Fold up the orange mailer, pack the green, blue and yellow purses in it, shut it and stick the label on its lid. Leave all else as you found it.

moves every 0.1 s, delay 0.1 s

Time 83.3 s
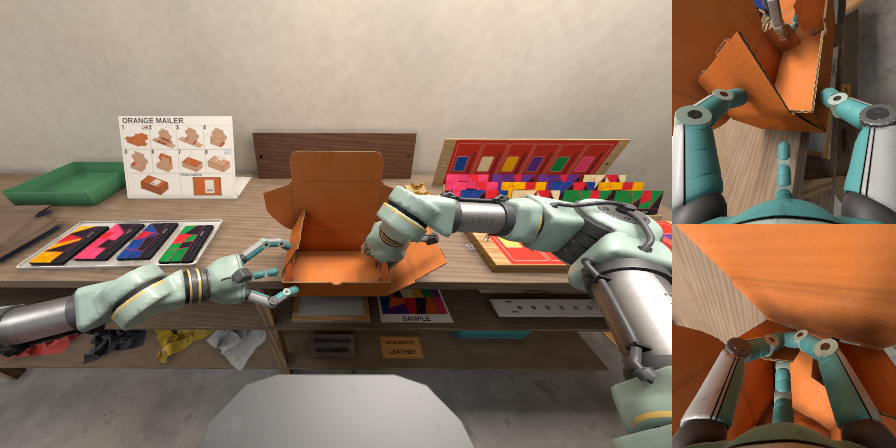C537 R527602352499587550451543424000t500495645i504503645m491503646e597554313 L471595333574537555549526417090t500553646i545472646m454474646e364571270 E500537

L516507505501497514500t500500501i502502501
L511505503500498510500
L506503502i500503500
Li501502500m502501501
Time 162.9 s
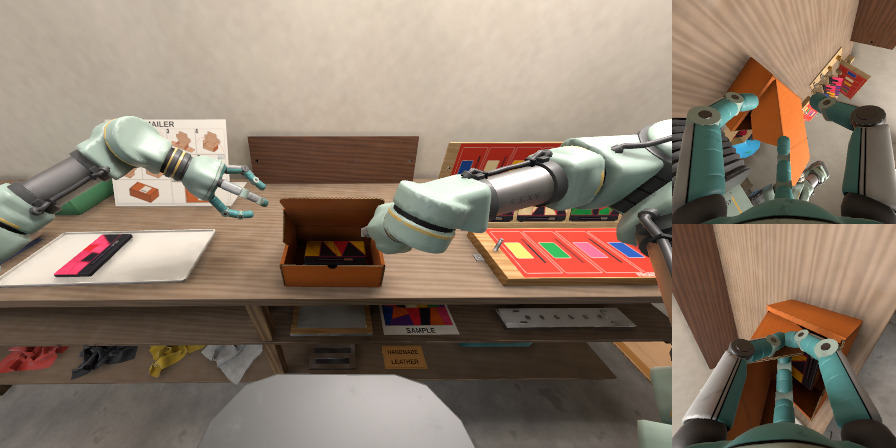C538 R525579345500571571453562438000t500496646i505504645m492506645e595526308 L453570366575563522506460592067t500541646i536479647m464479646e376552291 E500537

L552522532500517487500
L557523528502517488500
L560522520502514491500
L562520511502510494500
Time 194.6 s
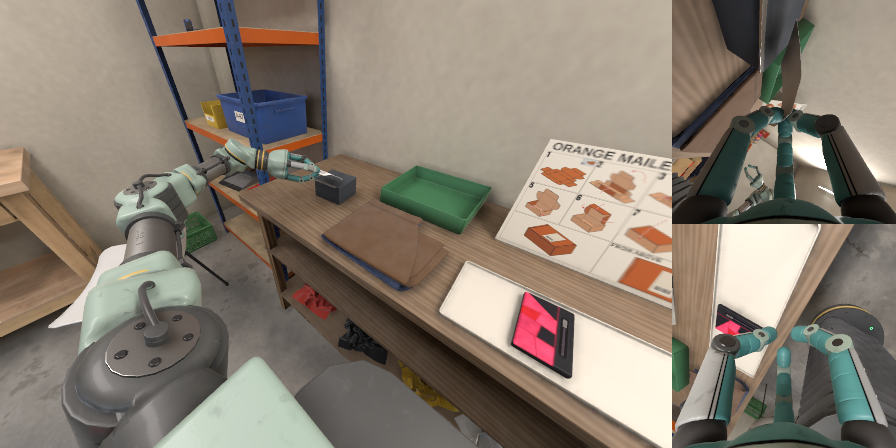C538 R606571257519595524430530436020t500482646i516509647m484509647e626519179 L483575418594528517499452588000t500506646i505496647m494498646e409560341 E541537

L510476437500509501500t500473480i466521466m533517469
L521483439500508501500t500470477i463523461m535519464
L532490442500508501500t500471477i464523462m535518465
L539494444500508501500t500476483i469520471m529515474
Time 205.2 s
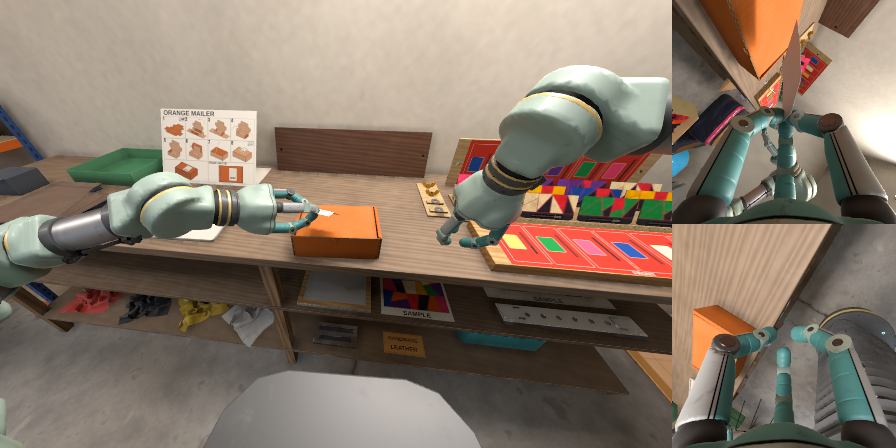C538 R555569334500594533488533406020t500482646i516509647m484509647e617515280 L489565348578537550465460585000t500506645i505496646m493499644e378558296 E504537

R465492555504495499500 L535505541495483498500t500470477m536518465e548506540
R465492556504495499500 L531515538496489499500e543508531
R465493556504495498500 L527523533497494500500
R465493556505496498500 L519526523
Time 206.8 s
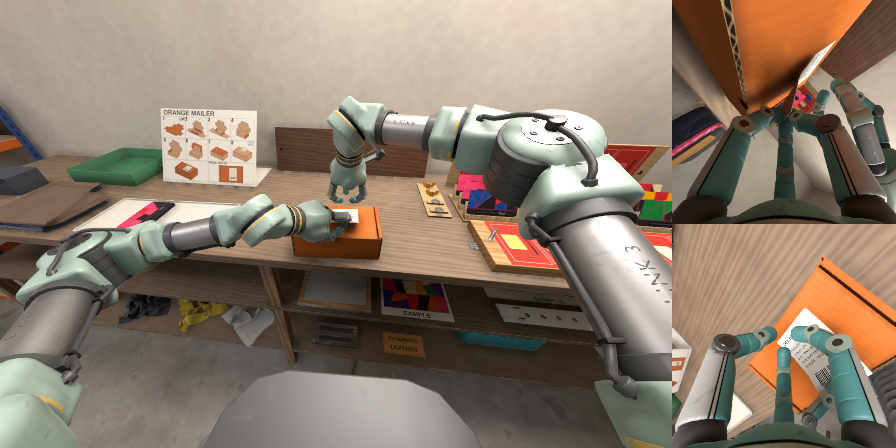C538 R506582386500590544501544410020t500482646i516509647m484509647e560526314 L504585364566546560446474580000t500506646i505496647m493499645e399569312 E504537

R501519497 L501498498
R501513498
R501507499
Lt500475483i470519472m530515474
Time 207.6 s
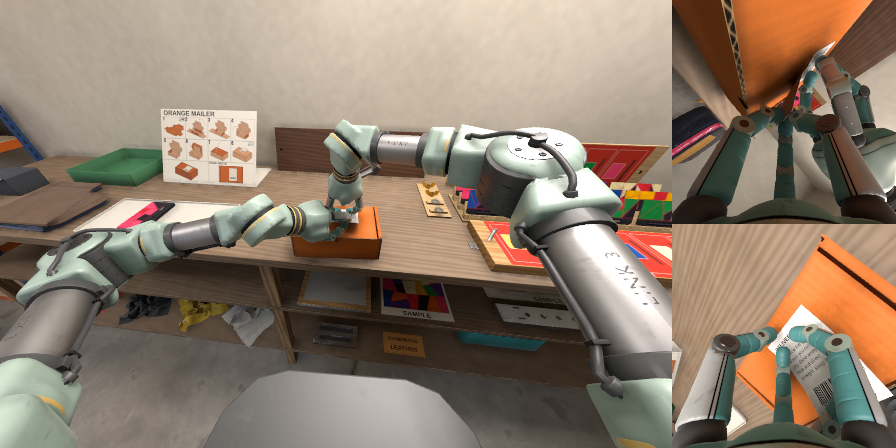C538 R505589386499590544501544410018t500482646i515507646m485508646e560530316 L504585364566546559446474580000t500506646i505496647m494499645e398570312 E504537

L501498499t500498499i497502499m502501499
Ri501505502m499503502 L501497499t500501500i501499500m499499500
Lt500503500i502499500m498499500
Rm498504502 L501497500t500503499i503498499m498498499
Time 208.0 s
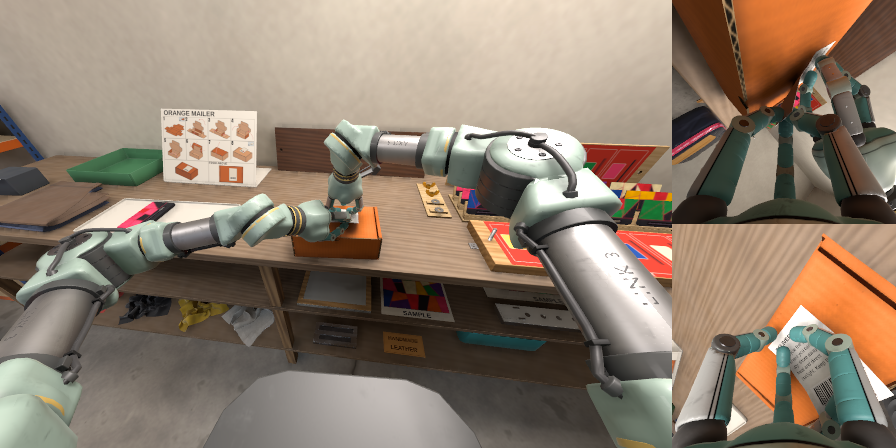C538 R505589386499590544501544410018t500482646i515507646m485508646e560531316 L504585364566546559446474580000t500508647i506495648m492498646e398569312 E504537

Ri501505502 L501497500t500507500i507496499m495496500
Ri501506502 Lt500508500i510495499m494495500
Rm498504502 L501497499i509495499m495495501
Ri502506502m498504502 L500497499i507497499m497497501
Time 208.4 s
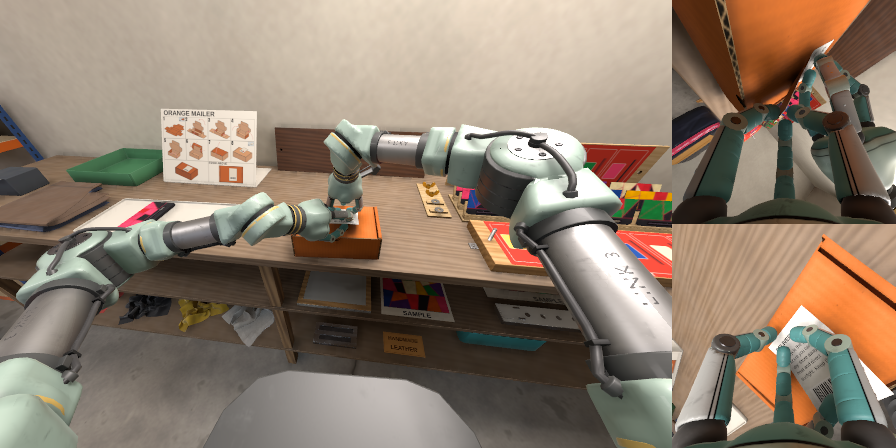C538 R505589386499590544501544410018t500482646i515508646m485508646e560530316 L505585364566546559446474580013t500514646i513492647m488495646e398569312 E504537

L500496499m498498501
Li501500499
Ri503506502m497504502 L500496499t500501500i499500499
L500497497i498501499
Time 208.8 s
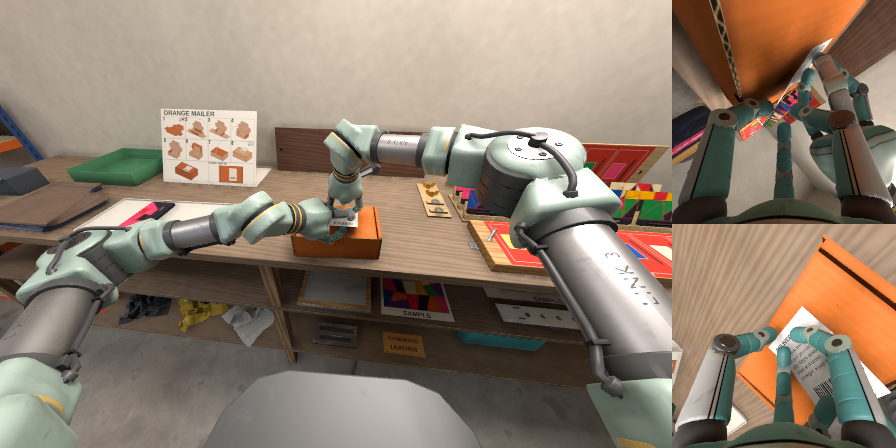C538 R505589386499590544501544410019t500482646i515508646m485508646e560530316 L505584364566545559446474580022t500517646i520489646m485492647e399569312 E504537

Rm497505502 L500497494i497501499
L500498490i496501500
L500498487i495500499
Ri504506502 L500499483i494499499
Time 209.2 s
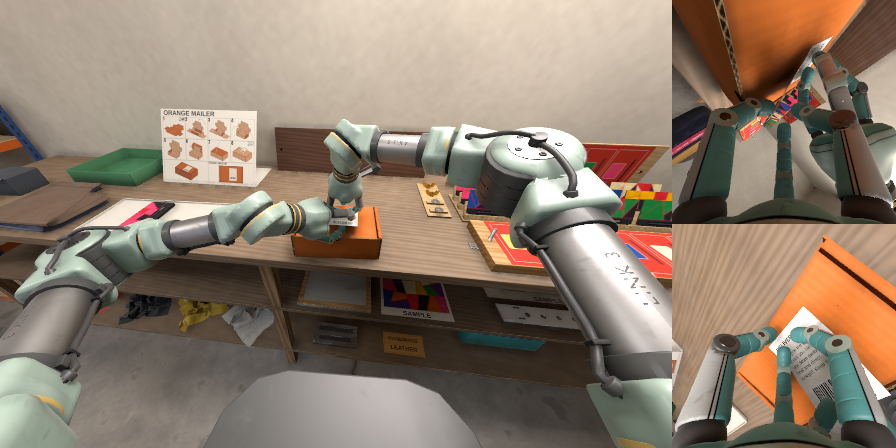C538 R505589386499590544501544410019t500482646i515509646m485509647e560530315 L504584363566546560446474580022t500518646i520492647m485491647e398569312 E504537

Ri504505502 L500500478i494498499
L499502475i499500500
L499503470i500501501e497501497
Ri505505502 L500502472
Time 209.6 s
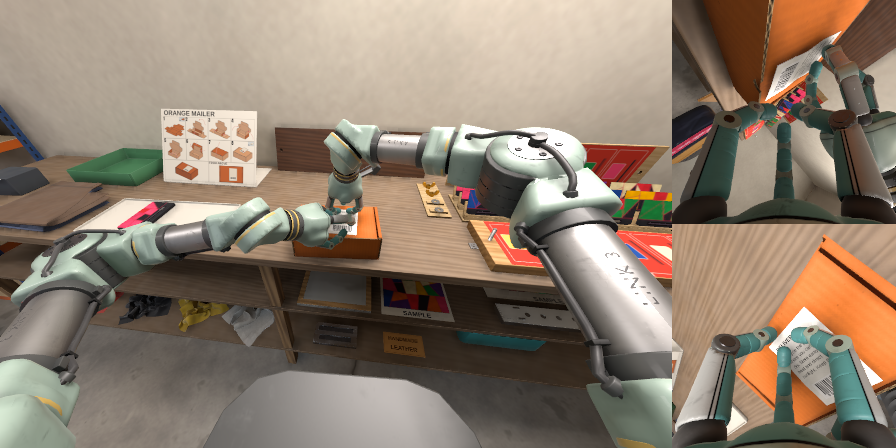C538 R505589386499590544501544410019t500482646i515509646m485509647e560530316 L504584357566545559446474580019t500518646i515490646m485491647e397569311 E504537

L500501480i501500501
Rm496505502
hold
hold
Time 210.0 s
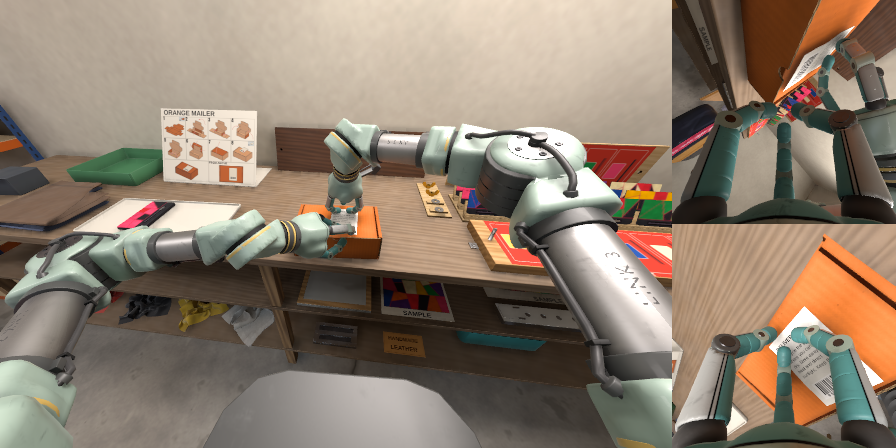C537 R505588387499590544501544410019t500482646i515509646m485509646e560530316 L504584350566545560446474580020t500518646i515491647m485491647e396569311 E504537

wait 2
Ri505504503
L503500500
hold
Ri506504503m495505502
hold
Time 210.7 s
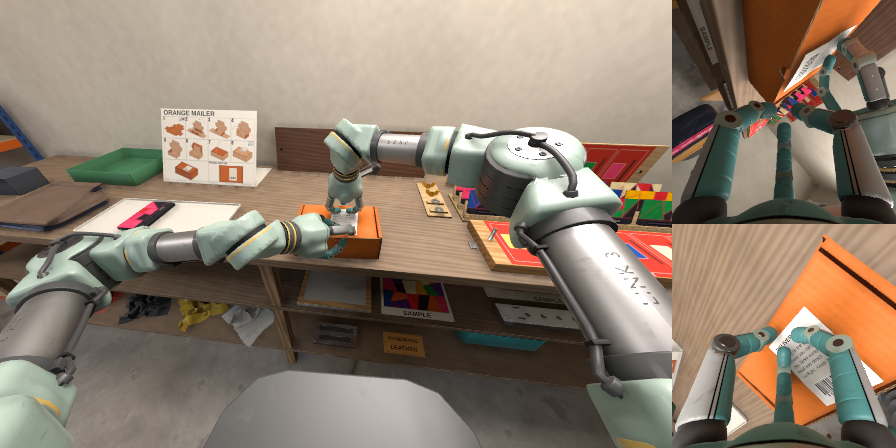C537 R505588386499590544501544410019t500482646i515509646m485509646e560530316 L504585350566546559446474580020t500518646i516491647m485491647e396569311 E504537

hold
L494505498504508507500
L486511497507516513500
Ri507504504 L480515497510523519500
Rm496505503 L477517497511525520500
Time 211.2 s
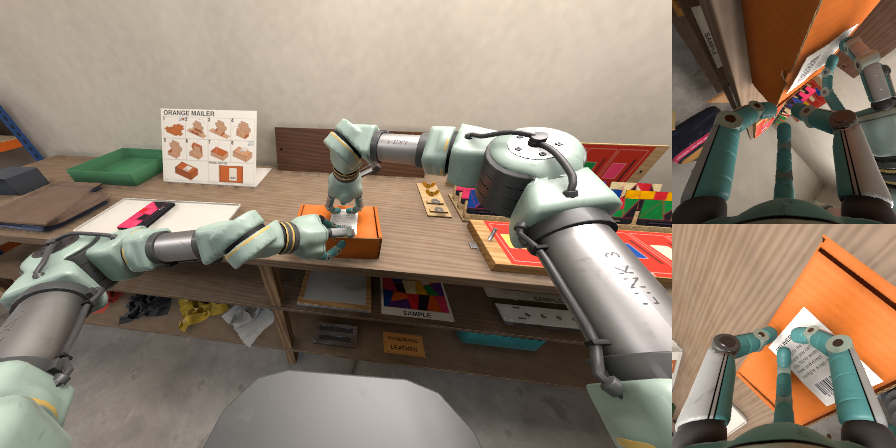C538 R505588386499590544501544410019t500482646i515509646m484509646e560530316 L503586350567548556453469583020t500518646i516491647m485491647e394568310 E504537

L478517497511525521500
R502504499 L478518496511525521500e486471490
Ri507504503 L479517496511526522500
R502504497 L480517497511525520500
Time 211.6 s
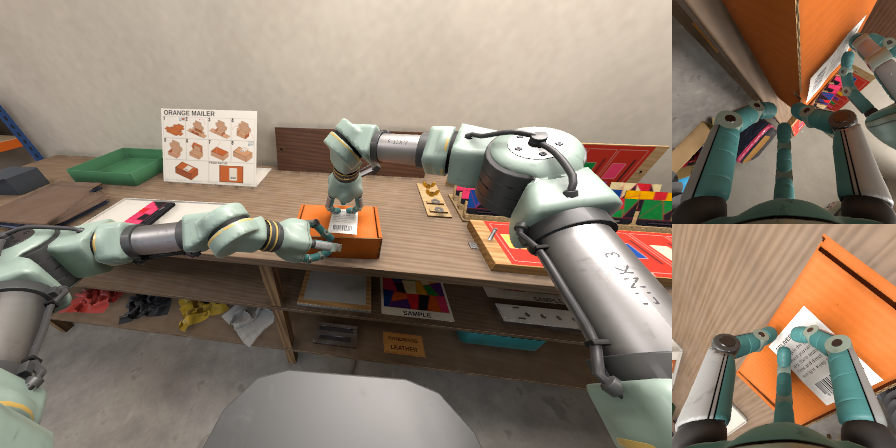C537 R505588386499590544501544410020t500482646i515509647m484509647e560530316 L495593349569558543487451586020t500518646i516491647m485491647e387561305 E504537

R501504489i508504503 L486514503508518515500
R501504478 L493511508
R500503469i507506503 L499506509
R500503465
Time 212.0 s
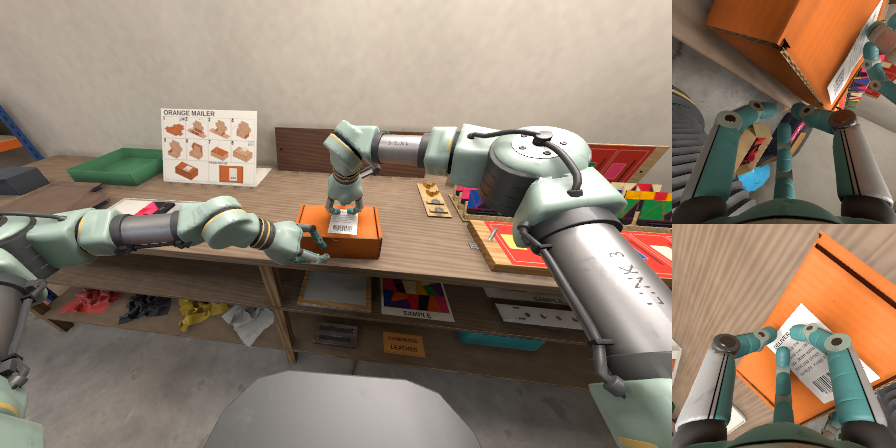C538 R505589384499590545501545410020t500482646i517506647m484508647e562530315 L490599349567566534515443581020t500518646i516491647m485491647e385554303 E504537

R499503464i504508502
R499503464i503508502
R498503463m497508502
R499501466i501508501
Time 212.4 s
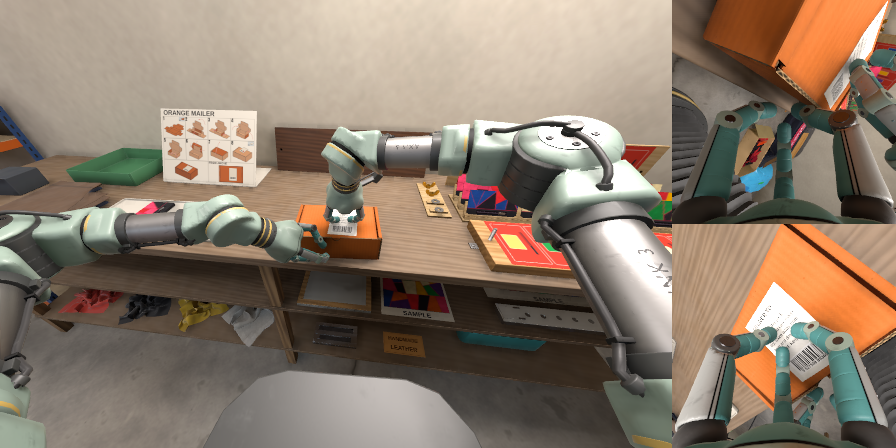C538 R504589374499589545501545411022t500482646i519507648m483508647e566526314 L490599350566567534516443580020t500518646i516491647m485491647e386554304 E504537

R499496475499499500500i500508501
R500489486m498506501
R501483494i499505501m499504501
R501480499i498499499m501498499
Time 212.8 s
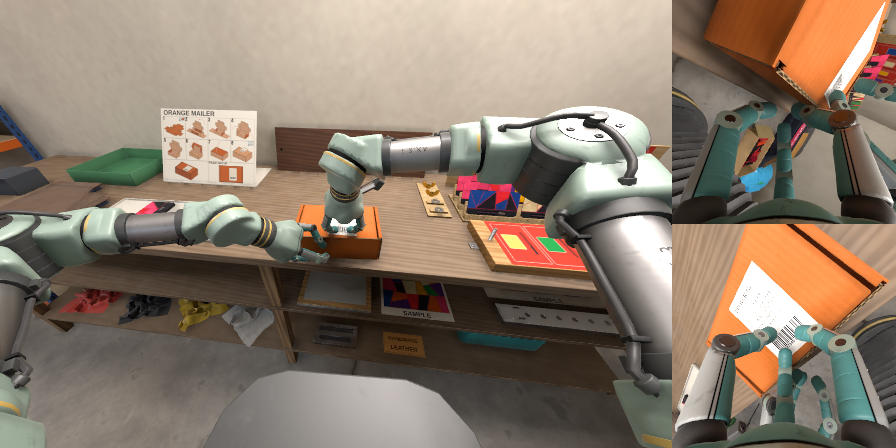C538 R503588365499590544502544410027t500482646i519514648m482514648e568524312 L490599350566567534516443580020t500518646i516491647m485491647e386554304 E504537

R501484499i497495498m502495498
R501490499i498494498m503495498
hold
Ri499498500
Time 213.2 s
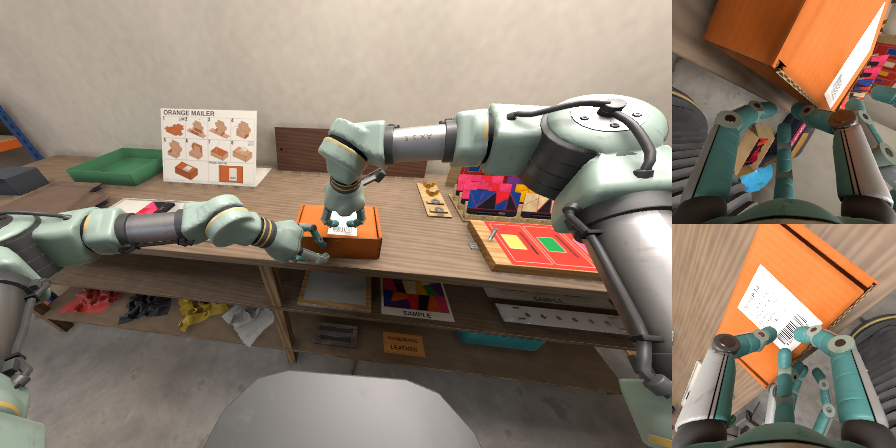C538 R503583365499590544502544410023t500482646i517511647m483511647e568521311 L490599350566567534516443580020t500518646i516491647m485491647e386554304 E504537

Ri499499500
hold
R505491499t500491500i507504500m492504500 L496494492t500509501i508496500m492495500
R512476499t500483500i515508500m485508500 L487483480t500517501i515492500m485491500
R524466498t500476500i521512500m479511500 L475472475t500523500i520488500m479488500
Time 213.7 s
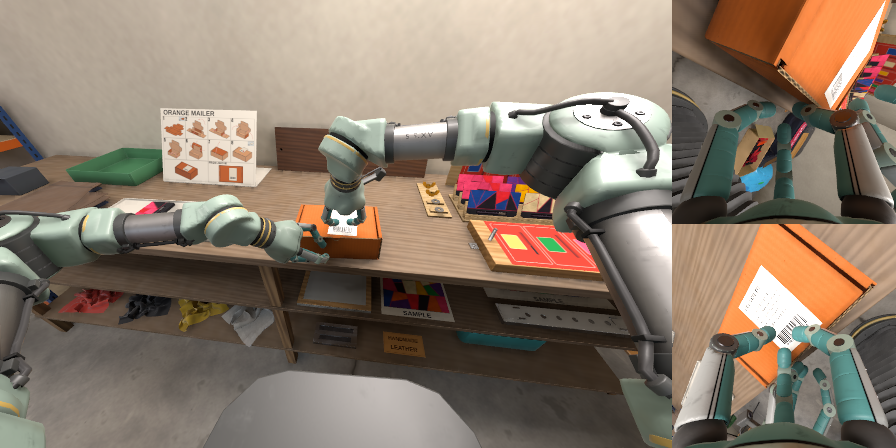C538 R504582365499590544502544410028t500478647i518511647m481511646e569521311 L489599349566567534516443580028t500523647i519489647m481489647e385554303 E504537

R539465496m484509500 L463463480
R551470494 L454460490
R558475494t500497500e545487479 L449459499
R560477494 L447460504m499499500
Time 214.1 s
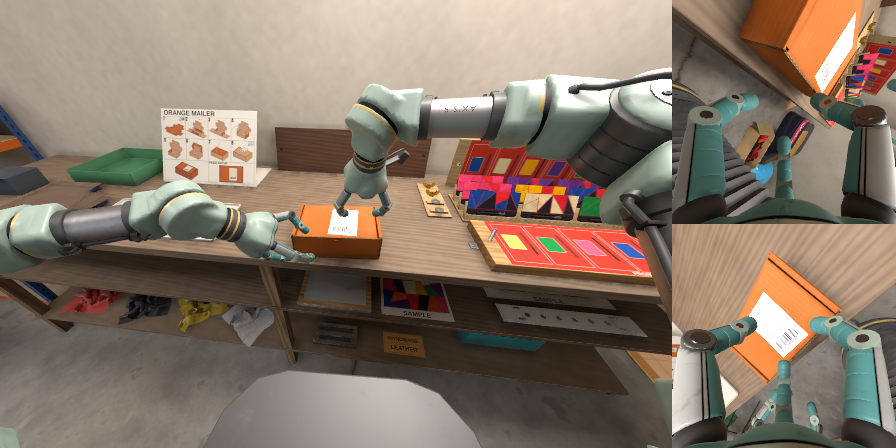C538 R516571364499590544502544410069t500457647i537521647m464521647e578515307 L477588344566567534516443580068t500542646i536479647m463479647e376550294 E504537

R559477494 L446459505
R549480494 L455466504
R532487496 L472477501
L488490500
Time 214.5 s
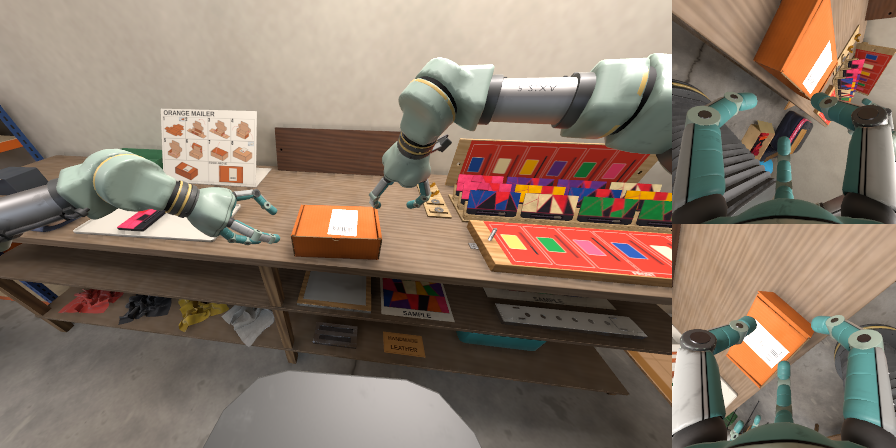C538 R534565363499590544502544410070t500457647i537522647m463521647e593512298 L460576346566567534516443580069t500543646i537478647m463478647e368547282 E504537

hold
L500499500
hold
hold
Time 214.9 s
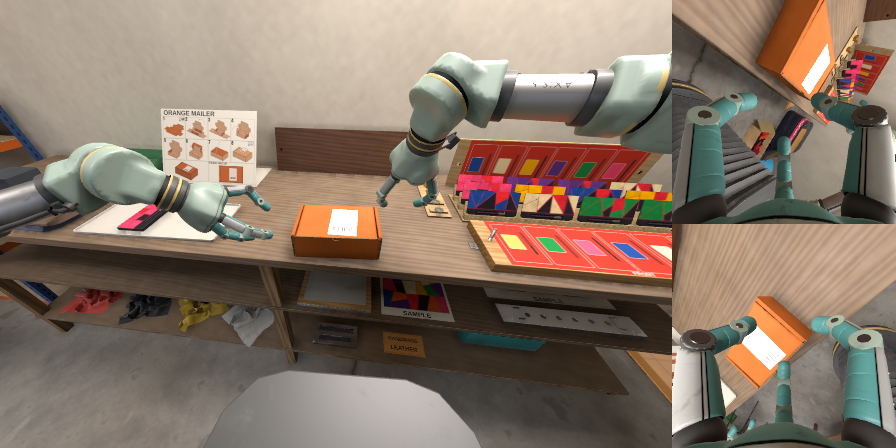C538 R536564363499590544502544410070t500457647i537522647m463521647e595512297 L458575346566567534516443581069t500543646i537478647m463478647e367547280 E504537

hold
hold
hold
hold
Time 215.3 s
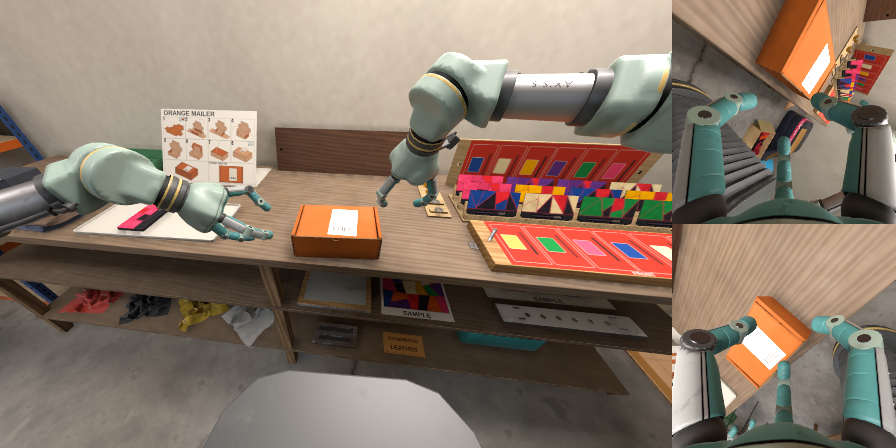C538 R536564363499590544502544410070t500457647i537522647m463521647e595512297 L458575346566567534516443580069t500543646i537478647m463478647e367547280 E504537

hold
hold
hold
hold
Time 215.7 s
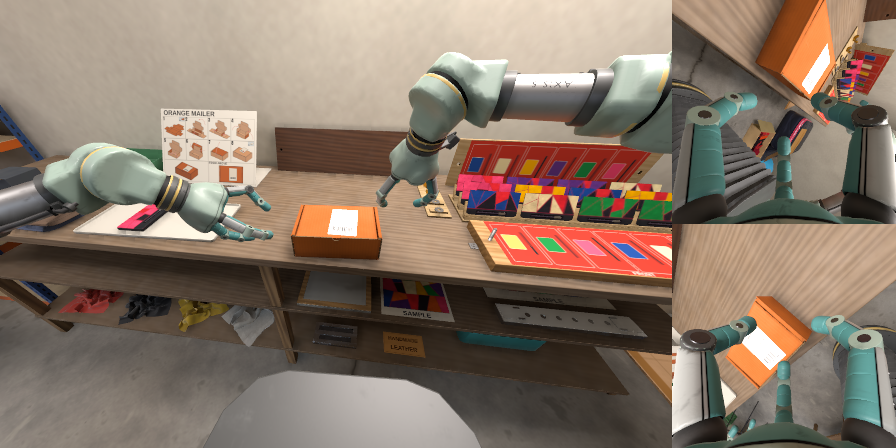C538 R536564363499590544502544410070t500457647i537522647m463521647e595512297 L458575346566567534516443580069t500543646i537478647m463478647e367547280 E504537

hold
hold
hold
hold
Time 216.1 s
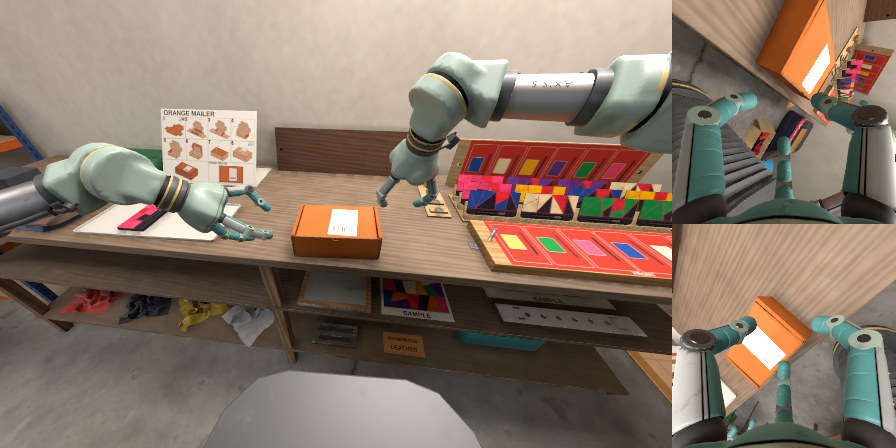C538 R536564363499590544502544410070t500457647i537522647m463521647e595512297 L458575346566567534516443580069t500543646i537478647m463478647e367547280 E504537

done
